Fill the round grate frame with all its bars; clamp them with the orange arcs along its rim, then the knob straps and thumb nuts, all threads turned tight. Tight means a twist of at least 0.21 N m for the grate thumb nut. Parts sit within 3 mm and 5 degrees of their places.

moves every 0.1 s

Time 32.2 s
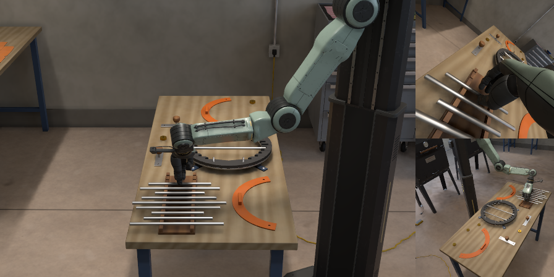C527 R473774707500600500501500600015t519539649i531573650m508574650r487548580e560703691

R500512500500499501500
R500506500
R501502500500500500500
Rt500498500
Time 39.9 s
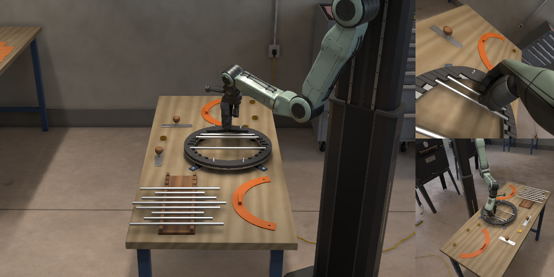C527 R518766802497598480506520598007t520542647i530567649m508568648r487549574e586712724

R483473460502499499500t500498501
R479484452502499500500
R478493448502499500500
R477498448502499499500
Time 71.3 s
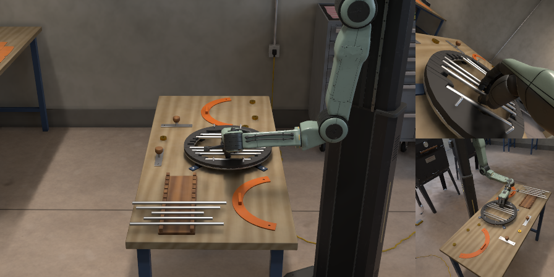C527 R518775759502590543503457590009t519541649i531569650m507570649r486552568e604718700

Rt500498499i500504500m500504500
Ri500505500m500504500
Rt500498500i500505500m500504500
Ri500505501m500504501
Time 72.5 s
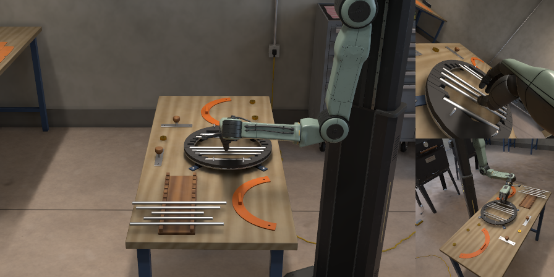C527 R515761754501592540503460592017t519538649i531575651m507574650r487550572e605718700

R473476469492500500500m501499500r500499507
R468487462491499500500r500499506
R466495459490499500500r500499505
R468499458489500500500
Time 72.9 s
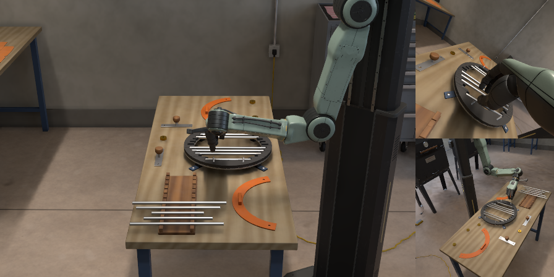C527 R501756737501596527502473596016t519539649i531573649m508573650r487549579e592716698

R469499457489500500500
R471499457489500500500
R472500456489500500500
R474500455489499500500
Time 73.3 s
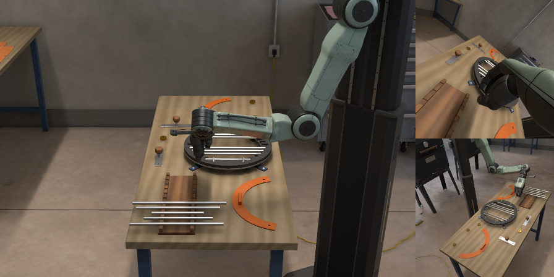C527 R488756717500599512502488599016t519539649i531573649m508573650r487549579e578712694

R476500454488499500500
R478500453488500501500
R480499452488500501500
R482500452488499500500
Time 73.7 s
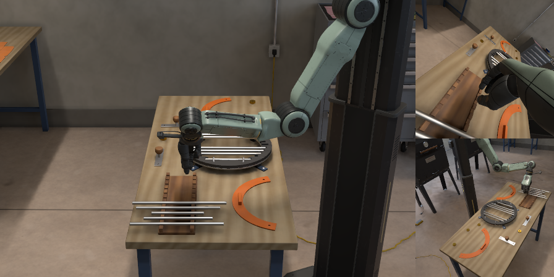C527 R480756698500600497502503600015t519539649i531573649m508573650r487549579e567707689

R484503452488499500500
R486511456489499500500
R489519463491500500500
R493522477494500500500
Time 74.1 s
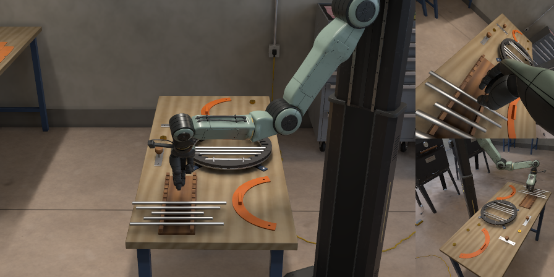C527 R473762677500598481501519598015t519539649i531573649m508573650r487549579e560702683

R497519491497500501500
R499511499
R501504501
hold
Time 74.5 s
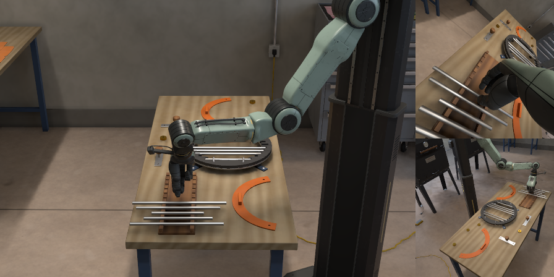C527 R473766676499598479501521598015t519539649i531573649m508573650r487549579e559702683

hold
hold
R500506500
R502513500
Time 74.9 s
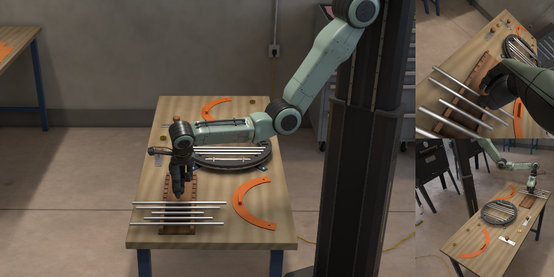C527 R473768676499598479501521598015t519539649i531573649m508573650r487549579e559702683

R502519501
R502522501500500499500
R501519500
R501513500
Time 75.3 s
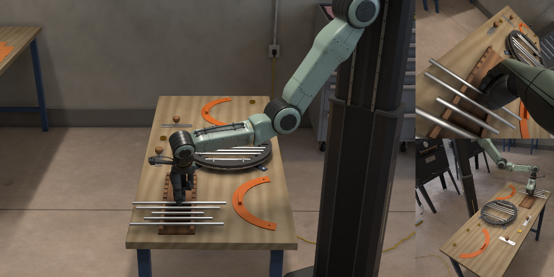C527 R473777676500598479501521598015t520539649i531573649m508573650r487549579e559701683

R501507500
hold
hold
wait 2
Rt500503500i500498500m500497500
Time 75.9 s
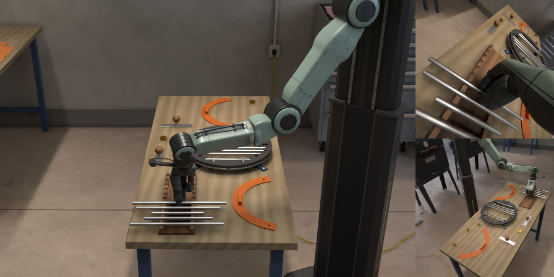C527 R474778676500598479501521598014t520540649i531573649m508573650r487549579e559701683

Rt500505500i500497500m500496500
Ri500496500m500496500
Rt499500500i500496500m500501500
Rt500505499i500499500m500498499
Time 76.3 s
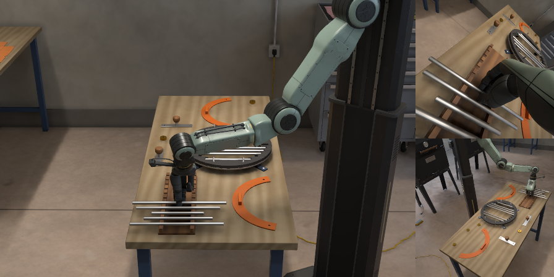C527 R474778676500598479501521598010t520542649i531570650m508571650r487549579e559701683

Rt501515495i499496498m500493497r500500498
Rt502524491i498492496m499489495r500500496
Rt503526490i498489496m499488495
Rr500500497
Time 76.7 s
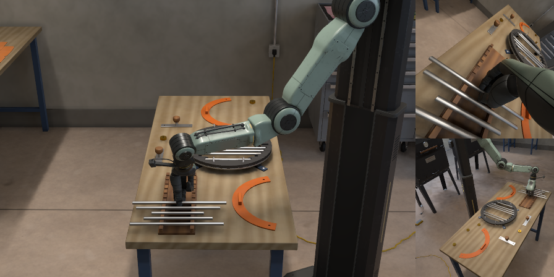C527 R474778676500598479501521598006t520545648i530570649m508570649r487549576e559701683

Rr500500497
Rr500500497
Rr500501497
R500495500r500501497
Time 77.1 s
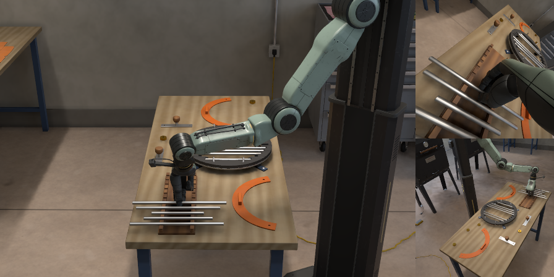C527 R474778676500598479501521598006t520544649i530570649m508570650r487549572e559701683

R500487501
R500474503t503524490m499488494r500501497
R501461508499500500500
R504458518498500500500
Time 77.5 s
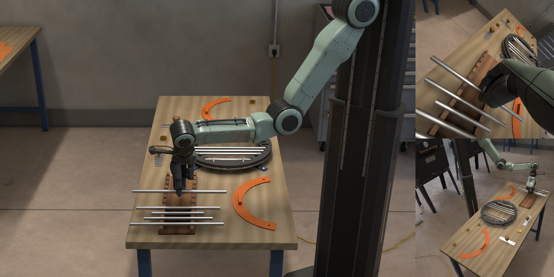C527 R474765679500598478501522598006t520545648i531570650m508570650r487551569e560703684

R507463531497500500500r500501498
R510474542497500500500
R511487549496500500500
R512496552496500500500
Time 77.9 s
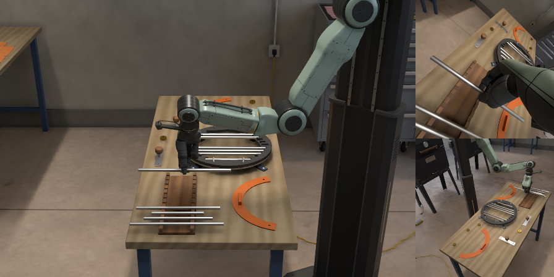C527 R479756697499596473501527596006t520545648i531570650m508570649r486552567e566707693

R514499552496500500500
R516500551496500499500
R517500551496500500500
R517500551496500500500
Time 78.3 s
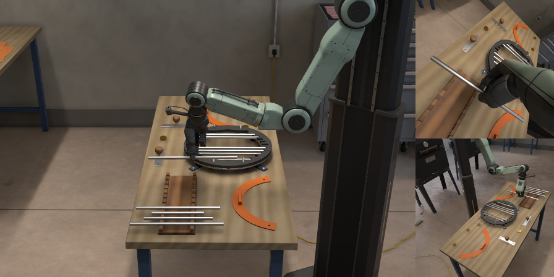C527 R485756717500594467501533594006t520545648i531570650m508570649r486552567e573710702

R519500551497500500500
R521499549497500500500
R523500548496501500500
R523499549496501500500
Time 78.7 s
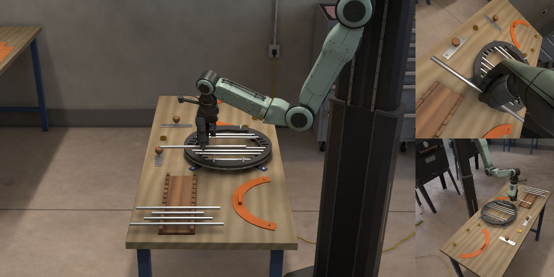C527 R494756738499592461501539592006t520545648i531570650m508570650r486552567e579712710

R524499548497500500500
R525500547497500500500
R527500546497500499500
R528501546497500499500
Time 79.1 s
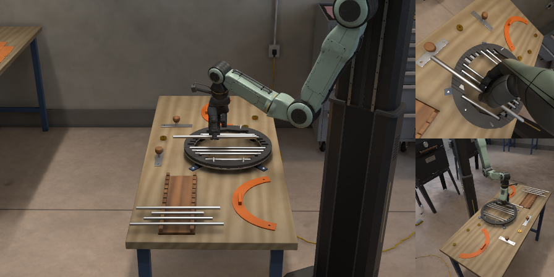C527 R507756762500589455502545589006t520545648i531570650m508570650r486552567e582712717

R528504545497501500500
R526512541497501500500t502523491i498488495
R521522533497500500500
R514527522
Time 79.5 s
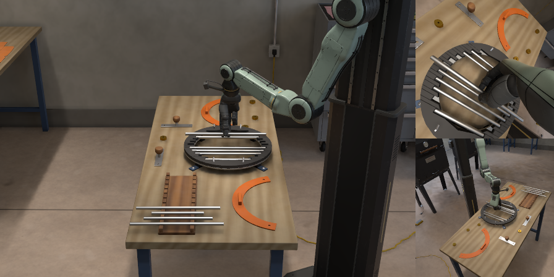C527 R517762776499586450502550586006t520545648i530570649m508570650r486552567e585712724

R506524511
R502515503
R500506500
hold
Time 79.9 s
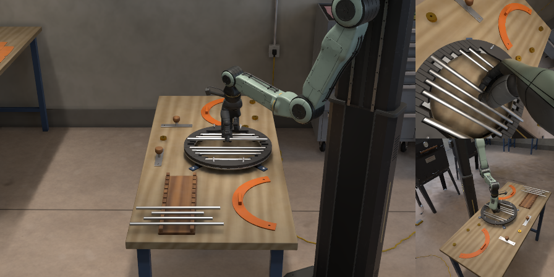C527 R518769779499586450502550586006t520545648i530570649m508570650r486552567e586712724

hold
hold
hold
R501505498500499501500
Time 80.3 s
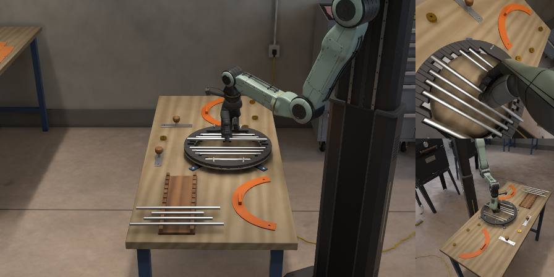C527 R518770779499587450502550587006t520545648i530570649m508570649r486552567e586712724

R503511496500498502500
R503512497
R501510499500499500500
R500505500
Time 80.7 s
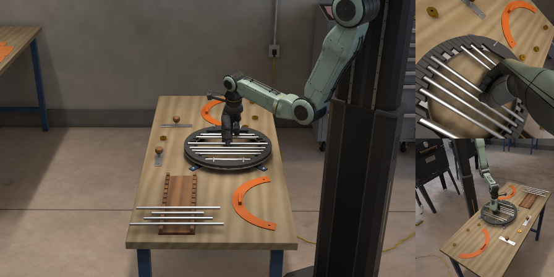C527 R519774779499587450499550587006t520545648i530570649m508570649r486552567e587712723

hold
hold
R501502499
hold
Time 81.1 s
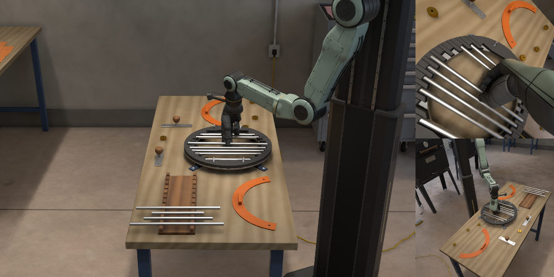C527 R519774779499586450499550586006t520545648i530570649m508570649r486552567e587712723

hold
hold
R500499500500500500500 B500500500
hold
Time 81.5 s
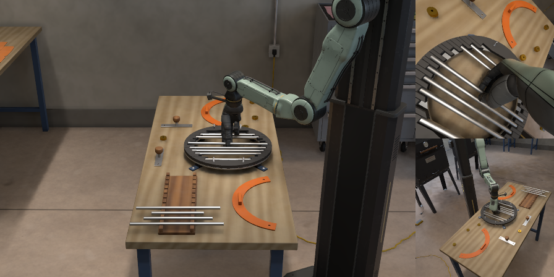C527 R519774779499586449499550586006t520545648i530570649m508570649r486552567e587712723

hold
hold
R500500500t502521492i498490496m500489495
R500501500t501509497i499495499m500495498
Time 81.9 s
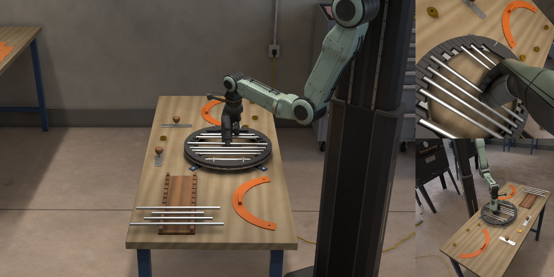C527 R519774779499586450499550586006t520545648i530570649m508570649r486552567e587712723

R501501499t500499500i501500500m499500500
R501501499i500501500m499500500
Rt500499500m500500499
Ri499500499m500500499
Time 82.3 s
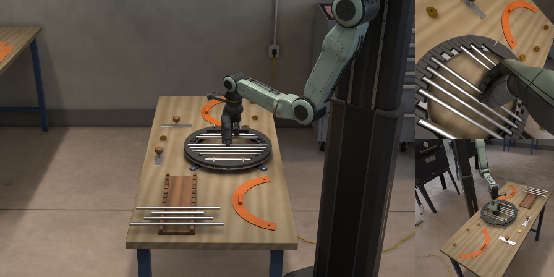C527 R519775779499586450499550586009t520544648i530572650m508572650r486552567e588712723

Rt500498500i500501499m500501499
Rt500497500
Rm500501500
R500501499
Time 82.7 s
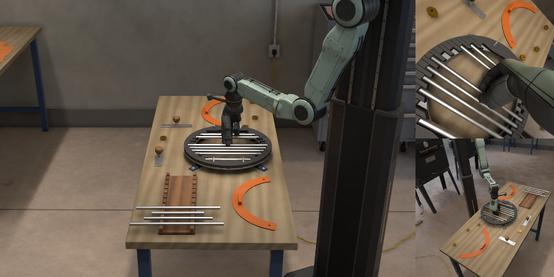C527 R519774779499587450499550587011t520543648i531574649m508573649r486552567e588713723

Rt499496501
R500495501
R500487503
R497473499t500499501
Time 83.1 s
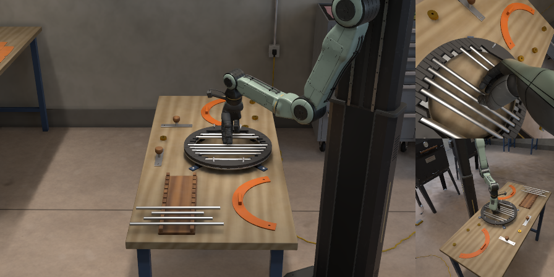C527 R519771779499587450499550587015t519540649i531574649m508573650r486552567e587712723

R494461491501500500500t500499500i500500501r500498505
R486462478502500499500r500498506
R479471464503500499500i500499501r500499506
R474483456503500499500r500499507
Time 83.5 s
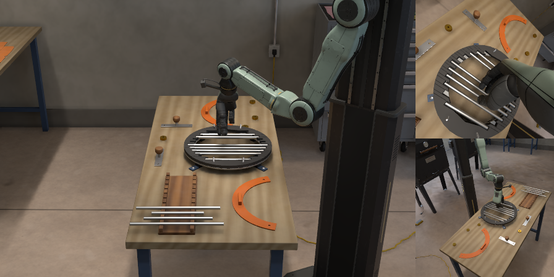C527 R513757771499588453499547588015t519539649i531574650m508573650r487550573e585712720

R472493452503500500500r500499506
R472498451503500500500r500499505
R473499451503500500500
R474499451503500500500
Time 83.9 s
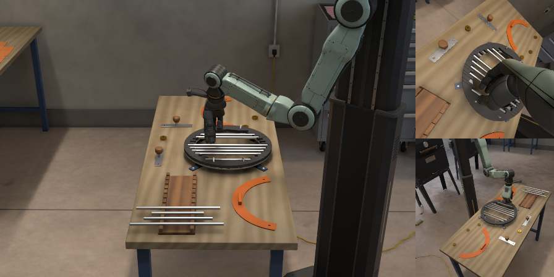C527 R499755747500591459500541591015t519539649i531573650m508573650r487548579e582713713

R475500450503500500500
R477500450503500500500
R478500449503500500500
R479500449504500500500
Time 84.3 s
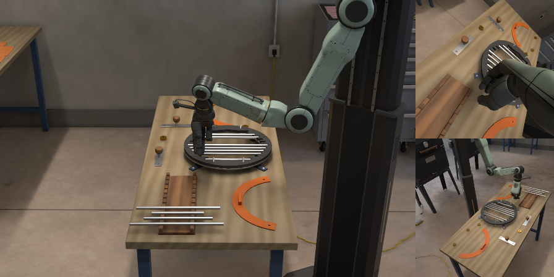C527 R489755725500594465500535594015t519539649i531573650m508573650r487548580e577712706

R480499448504500500500
R482499447503500500500
R482499447503501500500
R484500448503500500500
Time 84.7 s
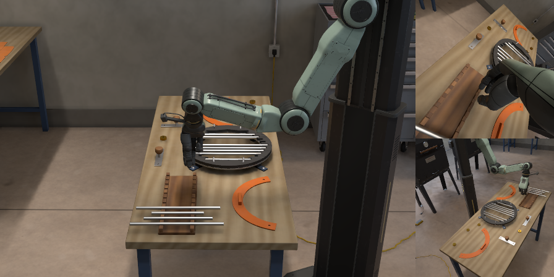C527 R481755702500596471501529596015t519539649i531573650m508573650r487548580e570709697

R485500447503500500500
R487501446504500500500
R488502446504500501500
R489509451503500501500
